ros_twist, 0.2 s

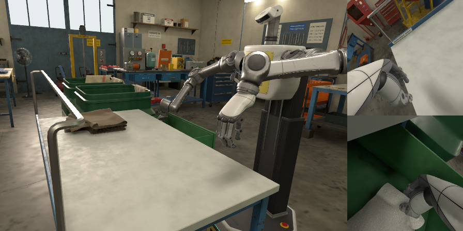R 481 -545 641, -8 35 -94, 21 -91 -35, 7, tips 17 43 133, 25 65 136, 6 66 135, -11 61 132. L 575 466 984, -25 -6 -97, -94 -24 25, 30, tips 15 -28 135, 24 -73 135, 7 -73 135, -11 -74 131. Base. Camera 993 1029 1236, -35 -90 -26, -94 35 4

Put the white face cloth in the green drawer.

right_twist: {linear: {x: 0.001, y: -0.011, z: -0.011}, angular: {x: -0.18, y: -0.03, z: -0.04}}
right_gripper: {position: 0.000}
right_thumb: {thumb_x: 0.000, thumb_y: 0.000, thumb_z: 0.000}
right_index: {index_x: 0.000, index_y: 0.000, index_z: 0.000}
right_middle: {middle_x: 0.000, middle_y: 0.000, middle_z: 0.000}
right_ring: {ring_x: 0.000, ring_y: 0.000, ring_z: 0.000}
left_twist: {linear: {x: 0.000, y: 0.000, z: 0.000}, angular: {x: 0.00, y: 0.00, z: 0.00}}
left_gripper: {position: 0.029}
left_thumb: {thumb_x: 0.000, thumb_y: 0.000, thumb_z: 0.000}
left_index: {index_x: 0.000, index_y: 0.000, index_z: 0.000}
left_middle: {middle_x: 0.000, middle_y: 0.000, middle_z: 0.000}
left_ring: {ring_x: 0.000, ring_y: 0.000, ring_z: 0.000}
cmd_vel: {linear: {x: 0.000, y: 0.000}, angular: {z: 0.00}}
